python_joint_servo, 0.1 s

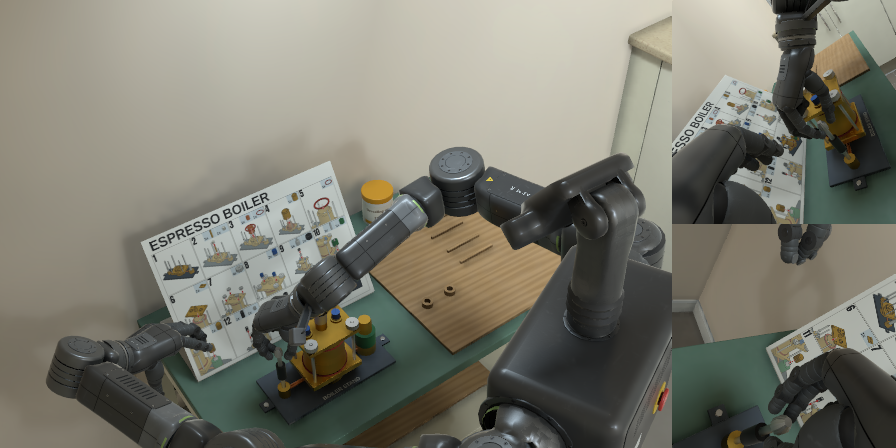R joints 87 16 -97 93 49 -67 72, 525 32 134, 0 -1 -100, 97 26 -1, 18, tips 14 30 124, 24 63 125, 6 63 125, -10 41 59, -22 41 54. L joints 78 23 -45 31 104 -98 -88, 596 195 208, -3 -28 -96, 10 95 -28, 96, tips 15 12 123, 21 -106 124, 4 -106 125, -13 -107 122, -28 -104 102. Torso joints 291. Base. Camera -147 727 1281, 45 -60 -66, -83 -56 -6
right.servo_j([1.514, 0.283, -1.694, 1.616, 0.852, -1.173, 1.251])
right.gripper.move(0.018)
right.move_thumb(0.014, 0.030, 0.124)
right.move_index(0.024, 0.063, 0.125)
right.move_middle(0.006, 0.063, 0.125)
right.move_ring(-0.010, 0.041, 0.059)
right.move_little(-0.022, 0.041, 0.054)
left.servo_j([1.354, 0.394, -0.792, 0.546, 1.808, -1.713, -1.530])
left.gripper.move(0.096)
left.move_thumb(0.015, 0.012, 0.123)
left.move_index(0.021, -0.106, 0.124)
left.move_middle(0.004, -0.106, 0.125)
left.move_ring(-0.013, -0.107, 0.122)
left.move_little(-0.028, -0.104, 0.102)
torso.move(0.291)
base.move(0.000, 0.000, 0.000)

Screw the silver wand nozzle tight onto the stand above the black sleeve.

right.servo_j([1.549, 0.362, -1.732, 1.580, 1.087, -0.864, 0.736])
right.move_thumb(0.015, 0.030, 0.124)
right.move_ring(-0.010, 0.042, 0.064)
right.move_little(-0.022, 0.041, 0.057)
left.servo_j([1.355, 0.394, -0.792, 0.545, 1.808, -1.713, -1.530])
